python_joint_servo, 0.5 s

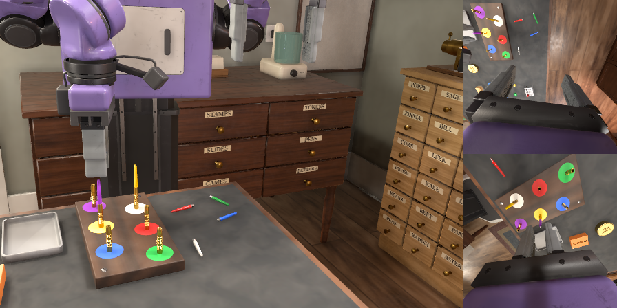R joints 144 -11 16 86 17 -66 133, 535 -77 922, 0 0 -100, 100 -7 0, 24. L joints 151 0 13 70 24 -98 42, 562 169 1091, 0 0 -100, 0 100 0, 94. Torso joints 665. Camera 1166 -35 1179, -91 23 -36, 22 97 5
right.servo_j([2.511, -0.200, 0.288, 1.501, 0.302, -1.156, 2.313])
right.gripper.move(0.024)
left.servo_j([2.640, -0.006, 0.227, 1.229, 0.417, -1.707, 0.738])
left.gripper.move(0.094)
torso.move(0.665)

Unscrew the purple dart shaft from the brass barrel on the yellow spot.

right.servo_j([2.494, -0.224, 0.266, 1.505, 0.323, -1.122, 2.373])
right.gripper.move(0.019)
left.servo_j([2.640, -0.006, 0.227, 1.228, 0.417, -1.708, 0.738])
